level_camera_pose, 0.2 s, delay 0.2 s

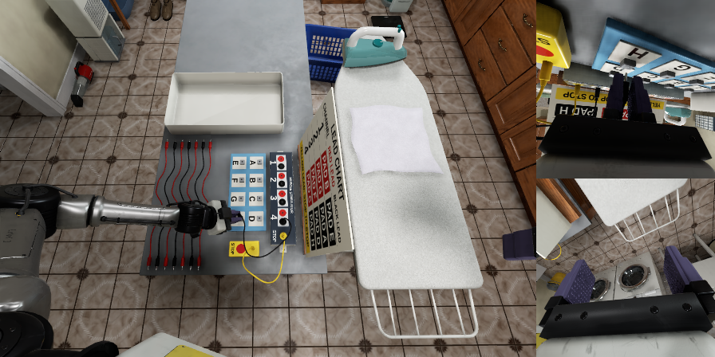R 417 373 19, 0 100 0, 96 0 -30, 94. L -110 791 168, 61 77 17, -26 -1 96, 11. Head 17 69. Camera 850, 0 93 36, 100 0 0
R604593255500600500596500470094 L472698292561577517474499596011 E500500

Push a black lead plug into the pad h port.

L472700292561577517474499596000 E501500
